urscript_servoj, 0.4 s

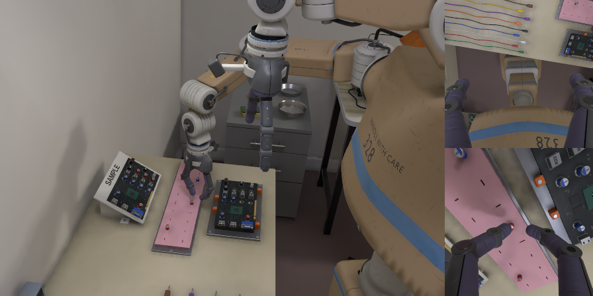R joints 83 41 -108 79 -67 0 -8, 415 -361 57, -1 1 -100, -72 69 1, 18, tips 0 -18 146, 0 17 146. L joints 158 -16 -133 74 -32 78 -72, 347 9 470, 0 0 -100, 0 -100 0, 126, tips 0 75 146, 0 -74 147. Torso joints 570. Base. Camera 493 626 848, -12 -83 -54, -99 11 6
servoj([1.4533, 0.7200, -1.8921, 1.3722, -1.1608, -0.0057, -0.1406]) # right
rq_move(219) # right
set_thumb([0.000, -0.018, 0.146]) # right
set_index([0.000, 0.017, 0.146]) # right
servoj([2.7575, -0.2719, -2.3212, 1.2943, -0.5531, 1.3541, -1.2649]) # left
rq_move(0) # left
set_thumb([0.000, 0.075, 0.146]) # left
set_index([0.000, -0.074, 0.147]) # left
set_torso([0.570])
set_base([0.000, 0.000, 0.0000])

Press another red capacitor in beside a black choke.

servoj([1.4414, 0.6747, -1.9059, 1.2775, -1.1334, 0.0130, -0.2110]) # right
rq_move(218) # right
servoj([2.7581, -0.2720, -2.3196, 1.2946, -0.5536, 1.3548, -1.2638]) # left
set_base([0.000, 0.000, 0.0001])
